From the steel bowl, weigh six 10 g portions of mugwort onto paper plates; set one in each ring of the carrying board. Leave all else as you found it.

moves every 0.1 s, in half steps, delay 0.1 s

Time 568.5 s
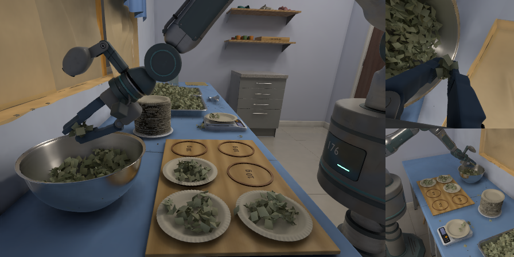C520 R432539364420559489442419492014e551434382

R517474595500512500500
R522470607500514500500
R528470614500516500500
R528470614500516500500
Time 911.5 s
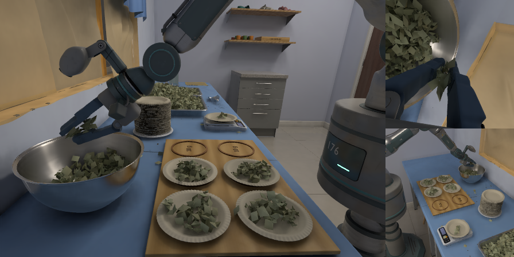C520 R432540361420559488442419491013e551435380

hold
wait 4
R502494512
R504492525500504500500
R508486546500506500500
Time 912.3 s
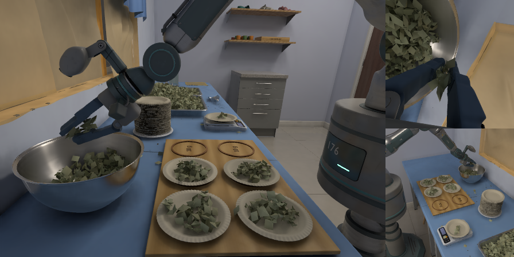C520 R432540362420559488442419491013e551435381

R510482560500508500500
R512476580500510500500
R516474590500512500500
R521474596500514500500
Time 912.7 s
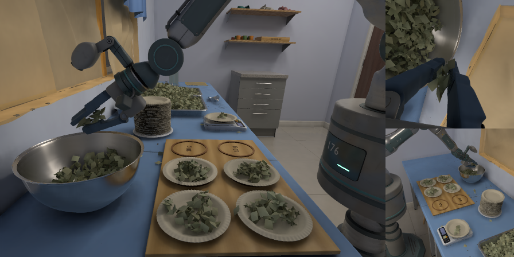C520 R433537373420559492441419494013e553432386

R523474596500514500500
R526474595500514500500
R526472595500514500500
R530476594500514500500
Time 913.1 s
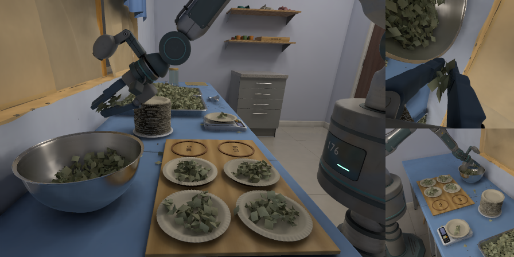C520 R437532392419559499441419500013e556426394

R532478593500514500500
R534484595502514500500
R537486594502516500500
R541492593500516500500
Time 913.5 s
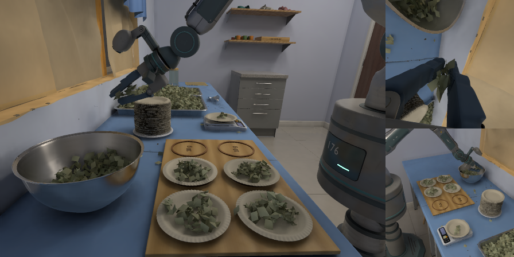C520 R443528411419559507441419505013e560421401

R541492590500516500500
R546496590500514500500
R546496587502514500500
R550498588502516500500
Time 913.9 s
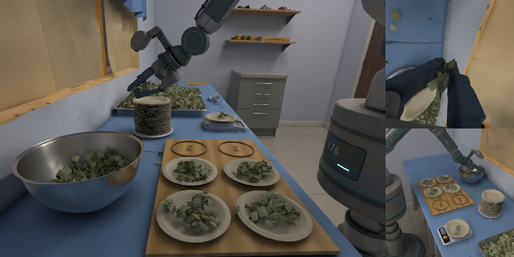C520 R451527429420559515442419511013e564418408

R551498585500516500500
R556498583500516500500
R558496583500516500500
R558496581502516499500
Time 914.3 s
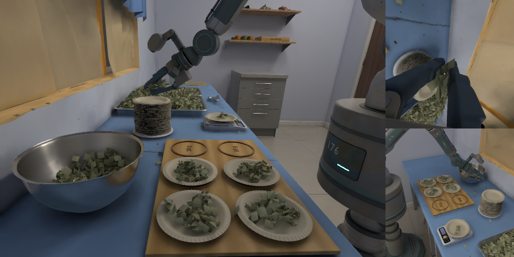C520 R461527447422559523444419517013e568415415

R560498579502516499500
R564498577502516499500
R567496577500516500500
R569496575500516500500
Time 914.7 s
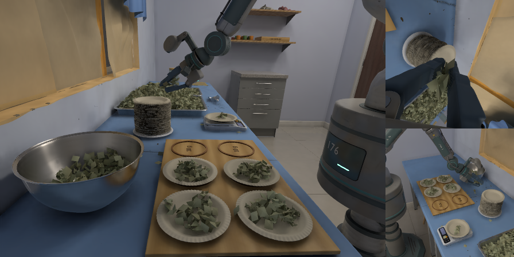C520 R472527463425559531446419523013e573413422

R570498571500516500500
R571502568502516499500
R575506567502516499500
R574512564500518500500
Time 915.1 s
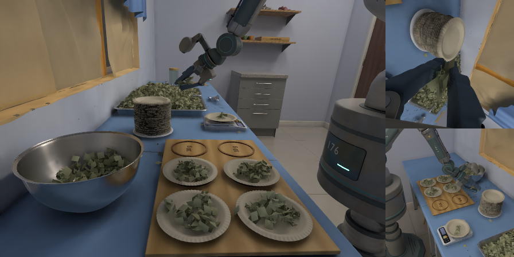C520 R486528478429559538449419529013e578411428

R575522560500518500500
R573532556502516499500
R574542552502514499500
R574546548500514500500
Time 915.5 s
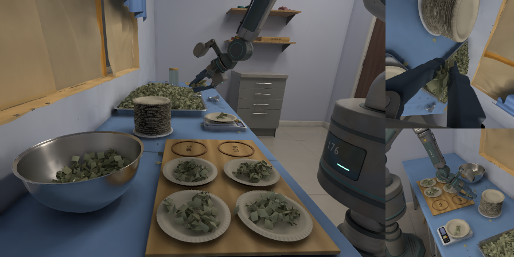C520 R500532491434559546452419534013e582411434

R573552545500516500500
R573550545500516500500
R574552540502514499500
R575552538502514499500
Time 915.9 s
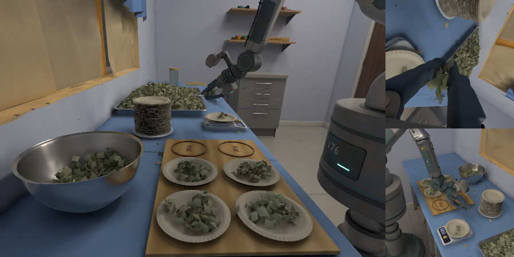C520 R514543500438559552456419539013e582417443

R572554534500514500500
R559558527500512500500
R542558517499508499500
R523544505491504489500
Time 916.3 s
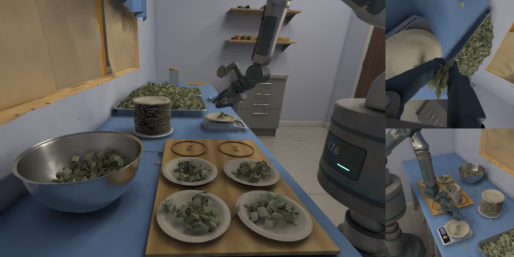C520 R528554508443559557459419543013e583424453

R511524500478502479504
R504504496472502474500
R504500496469502471517
R500496500469500472500
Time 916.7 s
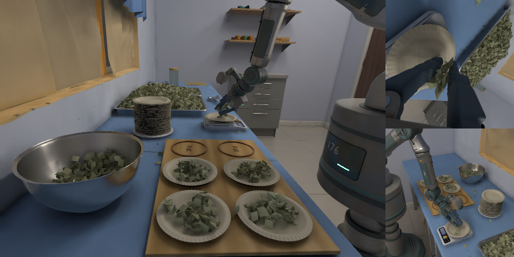C520 R531561509452571551451430552017e583425454

R493492507471500473519
R486492515471500473500
R481496518471500473520
R480504522469500472500
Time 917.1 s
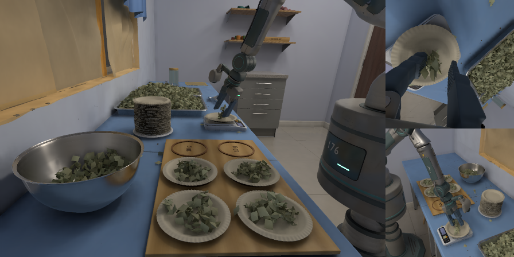C520 R529560510467588535440452564049e584422452

R481508523472500474500
R488508513482500484500
hold
R504498496500500500500
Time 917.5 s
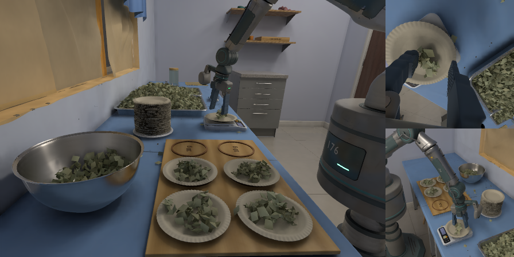C520 R525562515483597518434476571064e581430456

hold
hold
hold
R501496499
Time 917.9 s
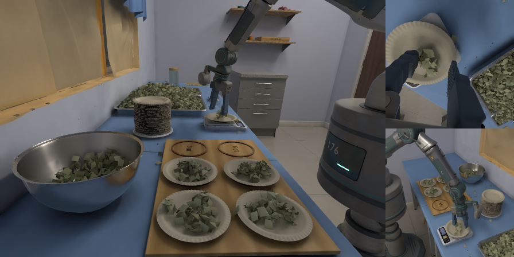C520 R525562515484597518434476571064e581430456

hold
R501494496
hold
hold
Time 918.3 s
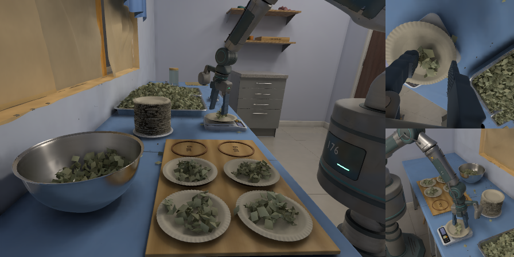C520 R525562514483597518434476571064e581430456

hold
hold
R511476488506500505480
R517454475510498509468
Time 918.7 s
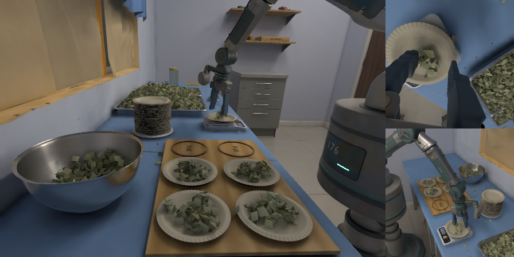C520 R525562514483597518434476571064e581430456

R521448448512496511500
R516466424509492508466
R510486402504488504500
R510496390501486501500
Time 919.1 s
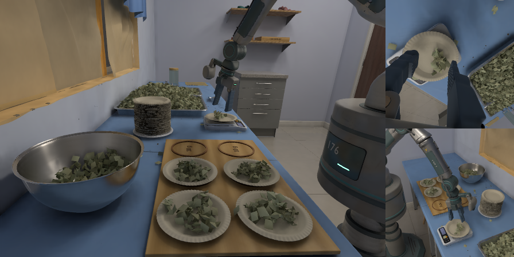C520 R528555505477594524434467567064e585419449

R515502384500486500500
R520502383497484500470
R522502384497484500500
R524502391499486498500
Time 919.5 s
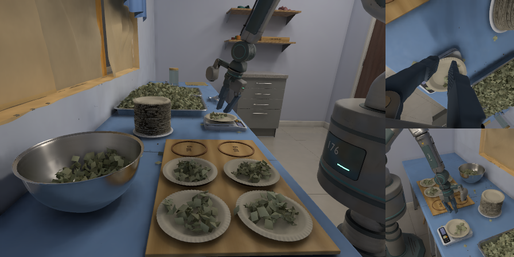C520 R531555483474594522428465560024e585412439

R517500428500490500500
hold
hold
R499498498
